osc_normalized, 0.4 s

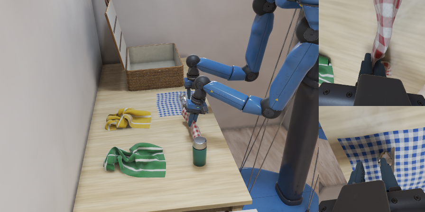R 425 -247 80, 0 0 -100, 100 -1 0, 34. L 480 -3 73, 24 3 -97, -97 2 -24, 7. Base. Camera 707 1207 926, -5 -85 -52, -99 10 -6

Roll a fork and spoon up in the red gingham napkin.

[0.000, 0.000, 0.000, 0.000, 0.000, 0.000, 0.27, -0.076, -0.004, -0.003, 0.144, 0.005, 0.000, 0.91, 0.000, 0.000, 0.000]
